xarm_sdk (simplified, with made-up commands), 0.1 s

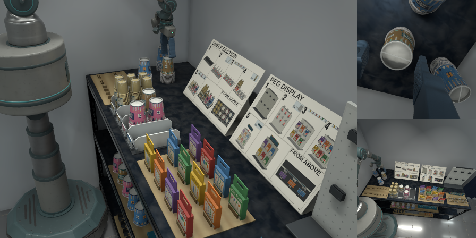R 672 85 152, -2 10 -99, -15 98 11, 70. Base. Camera 80 -1509 746, 34 79 -51, 92 -38 2
arm.set_servo_cartesian([671.5, 84.7, 151.7, 174.0, -0.2, -171.4])
arm.set_gripper_position(662)
base.move(0.0, 0.0, 0.0)

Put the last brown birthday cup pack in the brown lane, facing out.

arm.set_servo_cartesian([672.4, 84.0, 130.2, 173.5, 0.1, -172.3])
